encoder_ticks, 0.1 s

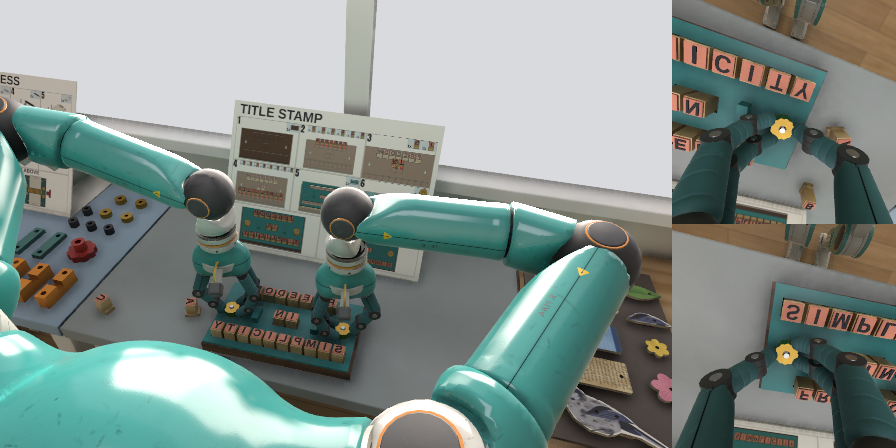R joints 114 60 -73 126 -84 88 167, 395 -96 847, 0 -1 -100, -25 97 -1, 14, tips 0 -16 144, 12 16 146, -12 16 146. L joints 129 64 -92 128 -81 75 -163, 391 104 846, 1 1 -100, -28 96 0, 14, tips 0 17 145, 12 -17 145, -12 -13 146. Torso joints 357. Base. Camera -77 -196 1451, 76 19 -63, 25 -97 1
3343,2735,1213,3484,1088,3051,3945,14,0,-16,144,12,16,146,-12,16,146,3513,2771,1005,3510,1129,2906,189,14,0,17,145,12,-17,145,-12,-13,146,357,0,0,2048

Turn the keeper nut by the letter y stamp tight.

3344,2736,1214,3486,1091,3053,3944,13,0,-17,144,12,17,146,-12,17,146,3514,2769,1006,3511,1131,2905,193,13,0,18,145,12,-18,145,-12,-14,146,357,0,0,2048
